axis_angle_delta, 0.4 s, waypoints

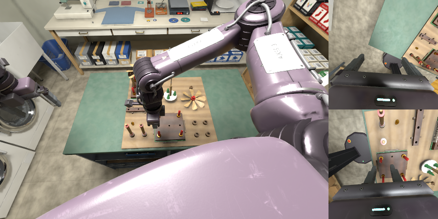R 377 -91 194, 0 -1 -100, 93 -36 0, 40. L 533 295 322, 0 0 -100, 0 -100 0, 110. Base. Head -23 59. Camera 121 -25 733, 48 -21 -86, -39 -92 0

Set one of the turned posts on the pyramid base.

right position: 3.0 6.3 0.0; rotation: 0.96 -0.15 -0.23 0.7
left position: 0.0 -0.1 0.0; rotation: 0.13 -0.99 -0.09 0.1
base: 0.0 0.0 0.0
head: 0.2 0.0
